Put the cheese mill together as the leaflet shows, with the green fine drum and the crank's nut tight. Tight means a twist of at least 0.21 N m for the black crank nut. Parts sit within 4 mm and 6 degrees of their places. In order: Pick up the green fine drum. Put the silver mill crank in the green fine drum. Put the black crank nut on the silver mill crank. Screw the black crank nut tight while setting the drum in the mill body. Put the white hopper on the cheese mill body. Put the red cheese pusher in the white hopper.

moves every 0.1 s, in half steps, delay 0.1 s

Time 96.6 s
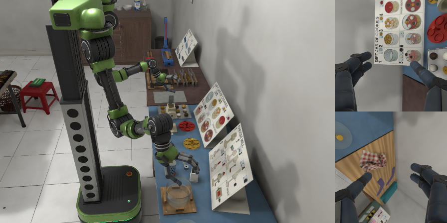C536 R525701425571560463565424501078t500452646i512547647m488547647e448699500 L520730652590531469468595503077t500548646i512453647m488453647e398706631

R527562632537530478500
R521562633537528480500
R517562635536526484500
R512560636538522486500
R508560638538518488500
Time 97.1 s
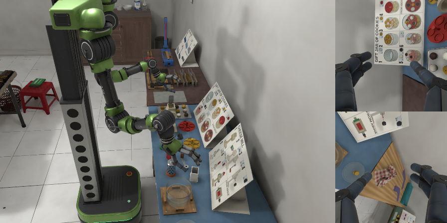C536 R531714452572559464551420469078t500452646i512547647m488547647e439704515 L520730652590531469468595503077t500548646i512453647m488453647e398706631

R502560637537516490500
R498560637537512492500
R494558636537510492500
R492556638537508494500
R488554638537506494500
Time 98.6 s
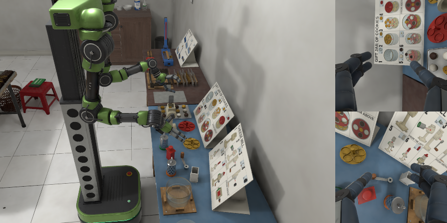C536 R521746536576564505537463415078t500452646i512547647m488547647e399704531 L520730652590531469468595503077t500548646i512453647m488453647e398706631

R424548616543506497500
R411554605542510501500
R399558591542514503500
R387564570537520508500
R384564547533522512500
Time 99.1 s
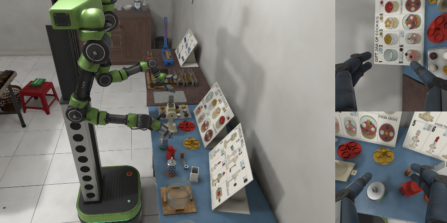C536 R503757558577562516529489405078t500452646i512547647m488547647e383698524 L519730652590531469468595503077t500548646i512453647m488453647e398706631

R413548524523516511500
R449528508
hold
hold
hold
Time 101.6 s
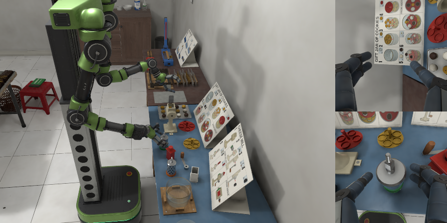C536 R500777562575564517522500402065t500459646i512541647m488541647e388700521 L519730652590531469468595503077t500548646i512453647m488453647e398706631

Rt500512500i500488500m500488500
Rt500505499i500496499m500496499
Rt500515496i500489497m500488497
Rt500527490i500480494m500479494
Rt500534486i500474492m500472492
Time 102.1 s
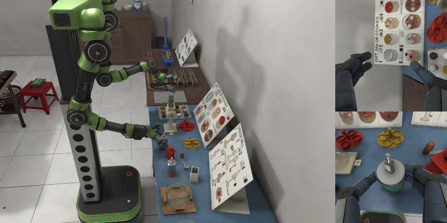C536 R500777562575564517522500402045t500469645i512531646m488532646e388700521 L519730652590531469468595503077t500548646i512453647m488453647e398706631

hold
Rt500532487i500472492m500470491
hold
hold
R492458503502500500500 L503498492495512493500
R487416509506498501500 L508498487489524487500
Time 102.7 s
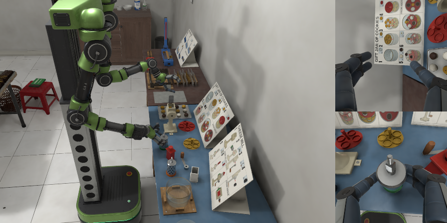C536 R500776563575564517522500402043t500471644i512530646m488532646e388699521 L520730652590530468469595503077t500548646i512453647m488453647e398706631

R493386525516496504500 L510494485484532478500
R501382544525492509500 L508492485483534474500
R511386562533488512500 L508488487483534472500
R514390572537484512500 L510488487483534472500
R511390576539480511500 L510490485483532470500
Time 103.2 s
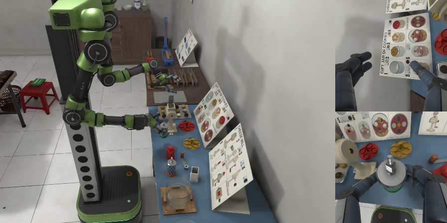C536 R500756570571565529526515405043t500471644i512530646m488532646e384698519 L521728649584513448484599498077t500548646i512453647m488453647e403706633

R505388575541480507500 L510492483481532470500
R500384568542482501500 L508492481479530469500
R493382560543484495500 L508494481479530469500
R496380554541484491500 L508494479479528469500
R500380550542484487500 L508494479478528467500
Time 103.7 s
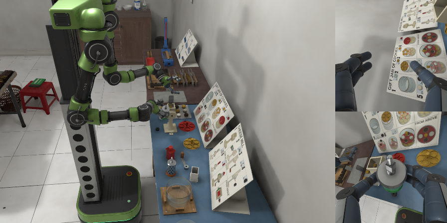C536 R501730586564552557538543418043t500471644i512530646m488532646e388700519 L524726644569486429505599485077t500548646i512453647m488453647e413707639

R514386552542482485500 L506492479478526467500
R526392553542480483500 L505490478478524467500
R542398557539478480500 L501484478478524467500
R552400556537476480500 L495480475478522465500
R556400557535474478500 L485476472480524463500
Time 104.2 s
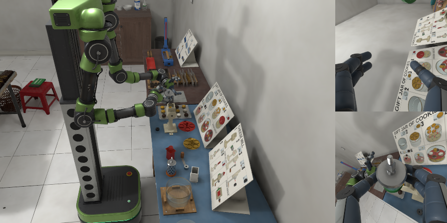C536 R507708598559527576554558438043t500471644i512530646m488532646e400704522 L524723640549460423523591467077t500548646i512453647m488453647e422706645

R555404551533474480500 L475474469482524464500
R538430537524482485500 L466470464484526464500
R520458518513490491500 L458468461484528466500
L452466460484528464500
R498492500 L452468462486526466500
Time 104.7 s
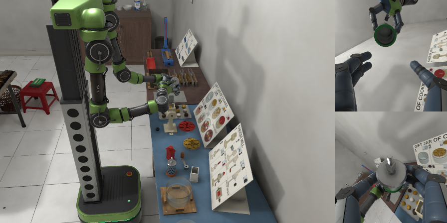C536 R514695605551510585565560454043t500471644i512530646m488532646e414706525 L518718633526442422535580452077t500548646i512453647m488453647e426705646

L463478474489520475500
hold
hold
L496498498
hold
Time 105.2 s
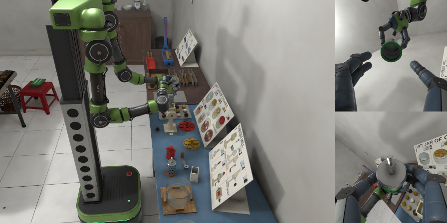C536 R514695605551509586566560454043t500471644i512530646m488532646e414706525 L513715629509435424540572444077t500548646i512453647m488453647e429705646

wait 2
L498498498
L498496496
hold
R496498498 L496496496
hold
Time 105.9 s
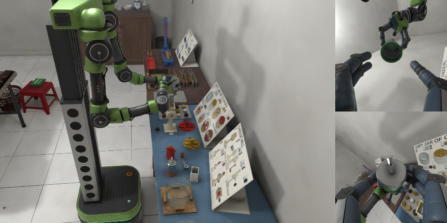C536 R514695605551509586566560454043t500471644i512530646m488532646e414706525 L513714629509435424540572443077t500548646i512453647m488453647e428705646

hold
hold
hold
L500486482502502500500
L502472466
L503466460
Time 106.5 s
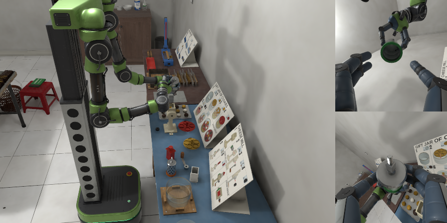C536 R514695605551509586566560454043t500471644i512530646m488532646e414706525 L512714628509436424540572444077t500548646i512453647m488453647e428705646

L500468462
L502472466
L499474470
L500482480
hold
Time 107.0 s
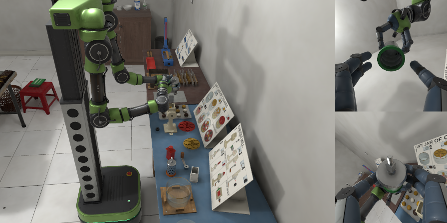C536 R514695605551509586566560454043t500471644i512530646m488532646e414706525 L513707620509436424539573444077t500548646i512453647m488453647e424706643

hold
L498498498t500496500i500504500m500504500
Rt500531488i500472490m500470490 Lt500488500i500512500m500512500
Lt500488500
Lt500488500i500512500m500512500
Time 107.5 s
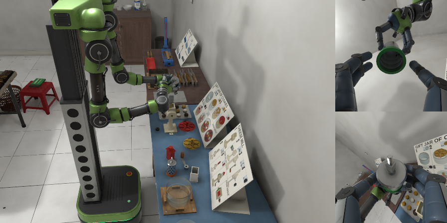C536 R514695605551509586566560454043t500471644i512530646m488532646e414706525 L513707620509436424539573444070t500544646i512457647m488457647e424706643

Lt500497500i500502500m500502500
Lt500487497i500510498m500509498
Lt500474492i500519495m500518495
Lt500465486i500527492m500526492
Lt500467488m500525493
Lt500466487i500530492m500528492
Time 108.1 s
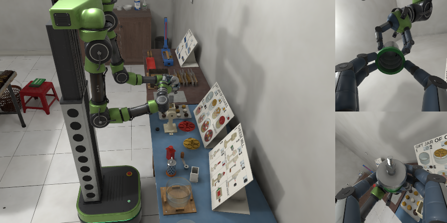C536 R514695605551509586566560455044t500470644i512530646m488532646e414706525 L513707619509436424539573444050t500533644i512465646m488467646e424706643

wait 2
Rt500516496i500485497m500484497
Rt500501500i500499500m500499500
Rt500499500i500501500m500501500
Rt500498500i500503500m500503500
Rt500497500i500503500m500503500
Rt500492500i500508500m500508500
R498500500t500486501i500512500m500511500
Rt500488501m500509500
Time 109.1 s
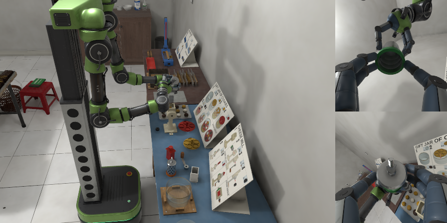C536 R514695605551509586566560454061t500461645i512539647m488540647e414706525 L513707620509436424539573444050t500533644i512466646m488466646e424706643

hold
hold
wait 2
R488496483
R469494452
R452490424
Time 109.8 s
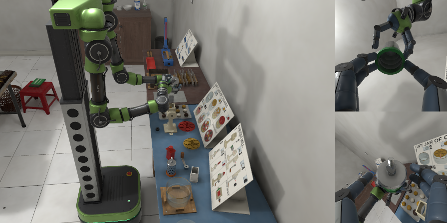C536 R514695605551509586566560454074t500454645i512545647m488545647e414706525 L513707620509436424539573444050t500533644i512466646m488466646e424706643

R442490409
R449490420 L481504506508498501500
R468494450 L454516519520492502500
R485496476 L444532536534490504500
L458548550542490505500
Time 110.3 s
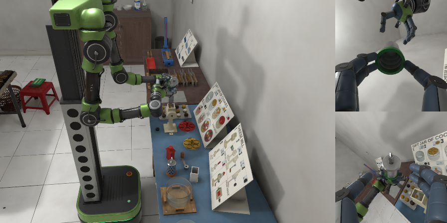C536 R505693590551509585566560454074t500454645i512545647m488545647e402704526 L510708621511441420540576449050t500533644i512466646m488466646e419706641

R496498498 L486558565546496505500
L507566577548502505500
L520570589548504505500
L523572599545506507500
L518576603541508509500
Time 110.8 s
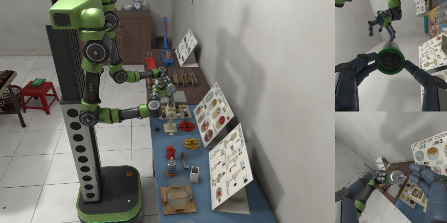C536 R505693589551509586566560454074t500454645i512545647m488545647e402704526 L509722635514470406538590477050t500533644i512466646m488467646e425705647

L510582602537506508500
L502594589533504508500
L494608572528502505500
L484620549520500502500
L475628527516500502500
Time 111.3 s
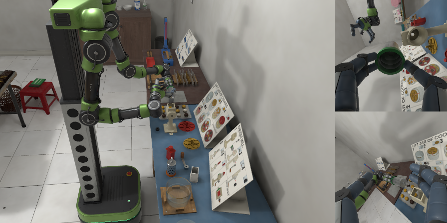C536 R504693589551509586566560454074t500454645i512545647m488545647e402704526 L511742654512493401533594498050t500533644i512466646m488467646e435701658

L473608511512500501500
L480568502
L488530499
hold
hold
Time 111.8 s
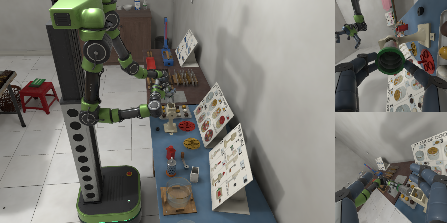C536 R504693589551509586566560454074t500454645i512545647m488545647e402704526 L507758656512499401532595503050t500533644i512466646m488467646e438699662

hold
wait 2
L500498500
R500498498
hold
hold
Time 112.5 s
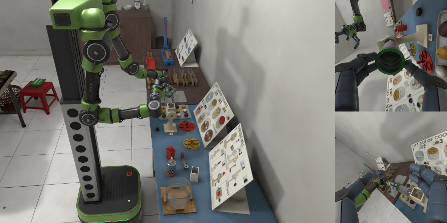C536 R505693589551509586566560454074t500454645i512545647m488545647e402704526 L507759657512500401532595504050t500533644i512466646m488467646e438699662

R498500498
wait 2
R519536490489504511500t500508500i500492500m500492500 L501498470498498500500
R540570482477506522500t500512500i500488500m500488500 L504496444496498500500
R557598474471510529500t500512500i500488500m500488500 L504498428
R562608467468512533500t500503500i500498500m500498500 L506496430496498500500
